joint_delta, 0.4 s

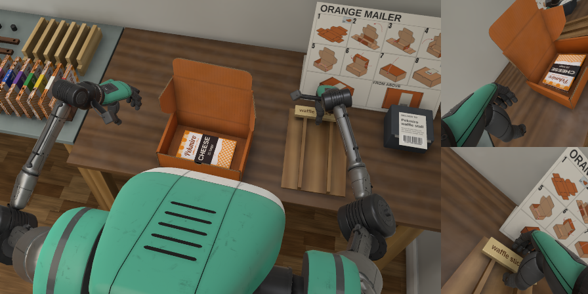R joints 63 21 -44 53 34 -57 20, 714 -207 797, -1 0 -100, 100 2 -1, 54, tips 15 12 124, 21 82 125, 4 81 125, -12 82 121, -28 84 109. L joints 24 52 -3 106 66 -73 -13, 528 321 907, 6 -2 -100, -87 49 -6, 49, tips 15 -15 125, 21 -79 125, 4 -79 125, -13 -79 122, -27 -81 109. Torso joints 230. Base. Camera -117 -74 1890, 51 11 -85, 20 -98 -1

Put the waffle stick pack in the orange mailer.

R498499499498498504501492t500505500i500495500m500494500r500494500l500494500 L500500500500500500500501t500500500i500500500m500500500r500500500l500500500 B500500500
